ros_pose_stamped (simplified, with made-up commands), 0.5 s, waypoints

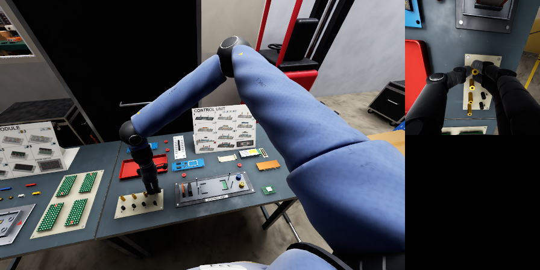R 549 141 69, -7 -1 -100, -100 -1 7, 0, tips 0 -12 177, 15 8 178, -15 11 178. Base. Head -12 43. Camera 139 -18 781, 71 -15 -69, -20 -98 0
pose: {position: {x: 0.5488, y: 0.1405, z: 0.0692}, orientation: {x: 0.709, y: -0.704, z: -0.021, w: 0.027}}
gripper: {position: 0.0000}
thumb: {thumb_x: 0.0000, thumb_y: -0.0117, thumb_z: 0.1766}
index: {index_x: 0.0152, index_y: 0.0084, index_z: 0.1782}
middle: {middle_x: -0.0152, middle_y: 0.0110, middle_z: 0.1780}
base: {forward: 0.0000, left: 0.0000, turn_left: 0.000}
head: {pan: -0.202, tilt: 0.749}

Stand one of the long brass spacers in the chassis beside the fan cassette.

pose: {position: {x: 0.5483, y: 0.0127, z: 0.1366}, orientation: {x: 0.866, y: -0.498, z: -0.015, w: 0.032}}
gripper: {position: 0.0005}
thumb: {thumb_x: 0.0000, thumb_y: -0.0075, thumb_z: 0.1749}
index: {index_x: 0.0152, index_y: 0.0050, index_z: 0.1770}
middle: {middle_x: -0.0152, middle_y: 0.0079, middle_z: 0.1767}
head: {pan: -0.204, tilt: 0.750}
